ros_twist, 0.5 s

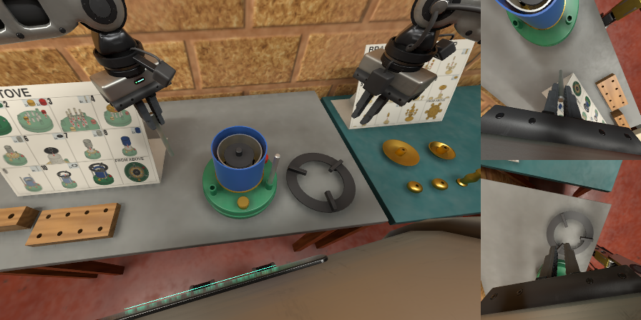R 357 -368 231, 0 0 -100, -96 -27 0, 14. L 446 94 237, 1 1 -100, -57 82 0, 11. Base. Head -14 55. Camera 110 -17 521, 55 -14 -82, -24 -97 0

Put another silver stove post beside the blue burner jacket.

right_twist: {linear: {x: 0.000, y: 0.000, z: 0.000}, angular: {x: 0.00, y: 0.00, z: 0.00}}
right_gripper: {position: 0.014}
left_twist: {linear: {x: 0.004, y: -0.238, z: 0.012}, angular: {x: 0.01, y: -0.01, z: -0.61}}
left_gripper: {position: 0.006}
cmd_vel: {linear: {x: 0.000, y: 0.000}, angular: {z: 0.000}}
head: {pan: 0.00, tilt: 0.00}
